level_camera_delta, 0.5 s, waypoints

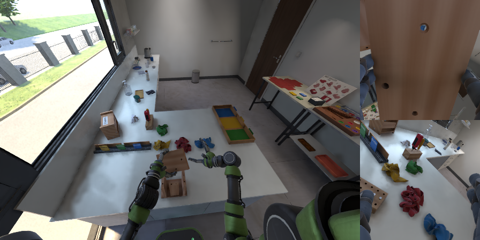R 108 690 443, -57 29 77, 53 -59 61, 126, tips 0 -75 146, 12 74 147, -12 74 147. L -57 663 343, 45 60 66, -30 -60 74, 113, tips 0 64 146, 12 -66 147, -12 -66 147. Base. Head -6 43. Camera 1838, 0 69 73, 100 0 0

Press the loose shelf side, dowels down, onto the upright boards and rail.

R500500500t500500500i500500500m500499500 L503537476438498546486t500455499i500539501m500538501 B500500500
